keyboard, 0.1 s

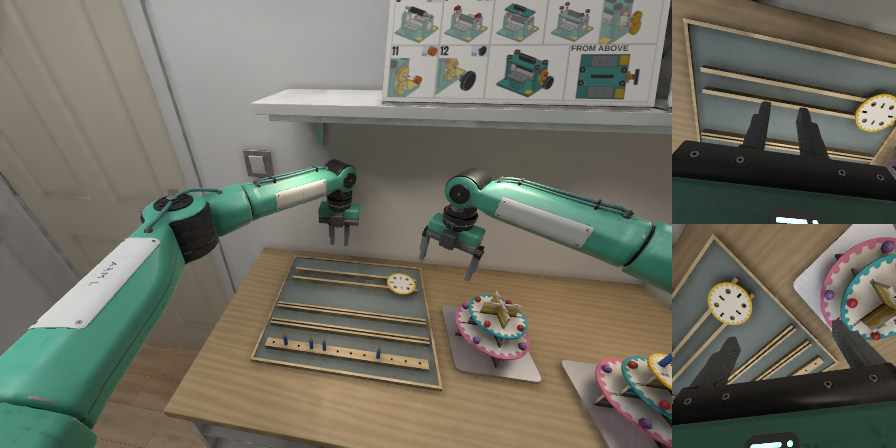R 271 440 479, 0 100 -1, 75 0 -67, 105. L 9 470 615, 0 100 0, 99 0 -13, 30. Base. Camera 616, 0 55 83, 100 0 0

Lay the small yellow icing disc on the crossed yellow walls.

R> a17 f15 w18 e6 z3
